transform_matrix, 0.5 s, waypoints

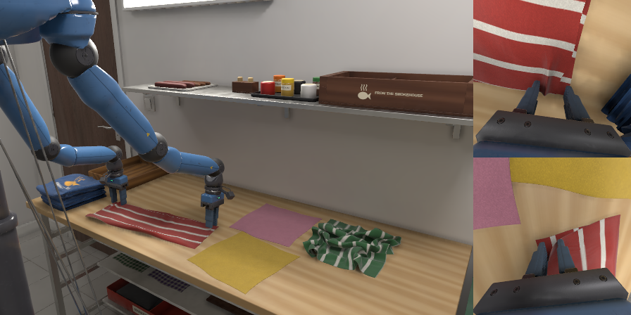R 538 -280 25, -17 -1 -99, -98 -6 17, 23. L 513 224 17, 0 0 -100, -6 100 0, 48. Base. Camera -545 -1105 724, 80 52 -30, 54 -84 -2
right matrix: 0.062 -0.984 -0.169 0.538 -0.998 -0.061 -0.012 -0.280 0.001 0.169 -0.986 0.025; gripper: 0.023
left matrix: -0.998 -0.059 -0.002 0.513 -0.059 0.998 0.000 0.224 0.002 0.000 -1.000 0.017; gripper: 0.048
base: 0.000 0.000 0.000

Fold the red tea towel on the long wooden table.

right matrix: 0.062 -0.994 -0.095 0.560 -0.998 -0.061 -0.010 -0.278 0.004 0.095 -0.995 0.024
left matrix: -0.998 -0.058 -0.005 0.513 -0.058 0.998 0.000 0.228 0.005 0.000 -1.000 0.020
